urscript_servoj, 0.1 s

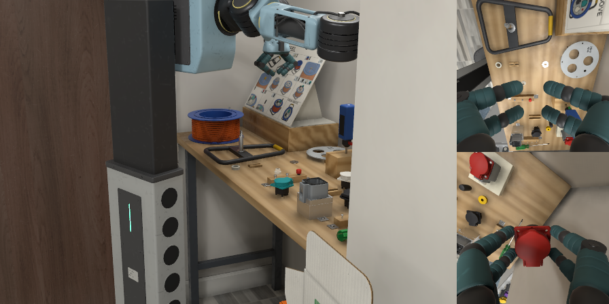R joints -44 76 52 75 -102 94 -125, 314 -669 263, 0 -1 -100, 16 -99 1, 45, tips 19 -31 131, 19 30 131, -19 31 131, -19 -31 131. L joints 93 14 -94 92 -88 87 50, 439 -15 289, 0 1 -100, 89 -46 0, 22, tips 19 19 109, 19 -19 109, -19 -19 109, -19 19 109. Torso joints 828. Base. Camera -1023 -1220 575, 69 67 -28, 70 -72 -1
servoj([-0.7649, 1.3241, 0.8989, 1.3057, -1.7805, 1.6335, -2.1835]) # right
rq_move(152) # right
set_thumb([0.019, -0.031, 0.131]) # right
set_index([0.019, 0.030, 0.131]) # right
set_middle([-0.019, 0.031, 0.131]) # right
set_ring([-0.019, -0.031, 0.131]) # right
servoj([1.6207, 0.2504, -1.6420, 1.6039, -1.5290, 1.5136, 0.8752]) # left
rq_move(205) # left
set_thumb([0.019, 0.019, 0.109]) # left
set_index([0.019, -0.019, 0.109]) # left
set_middle([-0.019, -0.019, 0.109]) # left
set_ring([-0.019, 0.019, 0.109]) # left
set_torso([0.828])
set_base([0.000, 0.000, 0.0000])

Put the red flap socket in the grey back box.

servoj([-0.7667, 1.2960, 0.9330, 1.3459, -1.8061, 1.6591, -2.1722]) # right
rq_move(186) # right
set_thumb([0.019, -0.025, 0.130]) # right
set_index([0.019, 0.018, 0.129]) # right
set_middle([-0.019, 0.018, 0.129]) # right
set_ring([-0.019, -0.019, 0.129]) # right
servoj([1.6247, 0.2724, -1.6396, 1.6377, -1.5300, 1.5117, 0.8870]) # left
rq_move(204) # left
set_thumb([0.019, 0.020, 0.109]) # left
set_base([-0.011, 0.012, -0.0017])
